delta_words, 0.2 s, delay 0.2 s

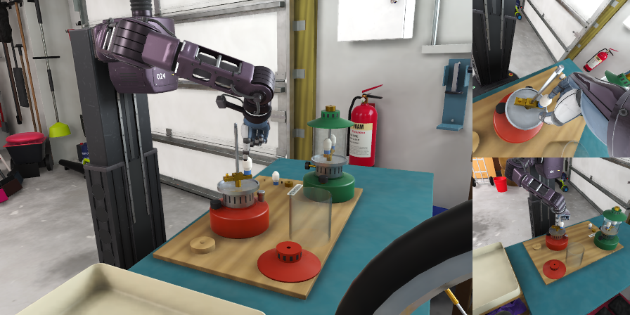R 15 248 884, -17 99 0, 12 2 99, 19, tips 13 17 105, 13 61 105, 5 36 62, -8 34 56, -17 33 50. Base. Camera 1281, -1 28 96, 100 4 0

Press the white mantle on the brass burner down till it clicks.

R down 10 near 1 close 1t500499500i500500500m500501499r500500500l500500500 B500500500
